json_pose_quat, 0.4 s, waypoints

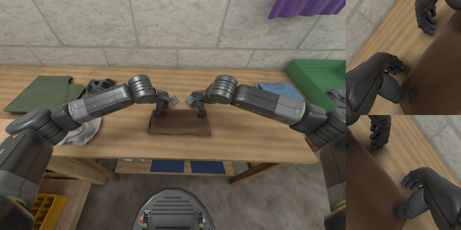R 516 -109 800, -7 -2 -100, 94 33 -7, 55, tips 15 12 124, 21 82 125, 4 82 125, -12 83 122, -28 85 110. L 516 50 801, -6 3 -100, -93 35 7, 56, tips 15 -11 125, 21 -82 125, 4 -82 125, -12 -82 121, -28 -85 109. Base. Head 0 46. Camera 143 0 1273, 59 0 -81, 0 -100 0
{"right": {"position": [0.516, -0.109, 0.800], "rotation": [0.021, -0.577, -0.816, 0.027], "gripper": 0.055, "thumb": [0.015, 0.012, 0.124], "index": [0.021, 0.082, 0.125], "middle": [0.004, 0.082, 0.125], "ring": [-0.012, 0.083, 0.122], "little": [-0.028, 0.085, 0.110]}, "left": {"position": [0.516, 0.050, 0.801], "rotation": [0.018, 0.570, -0.821, -0.029], "gripper": 0.056, "thumb": [0.015, -0.011, 0.125], "index": [0.021, -0.082, 0.125], "middle": [0.004, -0.082, 0.125], "ring": [-0.012, -0.082, 0.121], "little": [-0.028, -0.085, 0.109]}, "base": [0.000, 0.000, 0.000], "head": [0.001, 0.799]}

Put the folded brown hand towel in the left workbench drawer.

{"right": {"position": [0.515, -0.109, 0.798], "thumb": [0.016, 0.012, 0.124], "index": [0.021, 0.080, 0.125], "middle": [0.004, 0.081, 0.125], "ring": [-0.012, 0.081, 0.122], "little": [-0.028, 0.084, 0.109]}, "left": {"position": [0.516, 0.051, 0.799], "gripper": 0.055, "thumb": [0.015, -0.012, 0.124], "index": [0.021, -0.080, 0.125], "middle": [0.004, -0.080, 0.125], "ring": [-0.012, -0.080, 0.121], "little": [-0.028, -0.083, 0.109]}, "head": [-0.002, 0.798]}
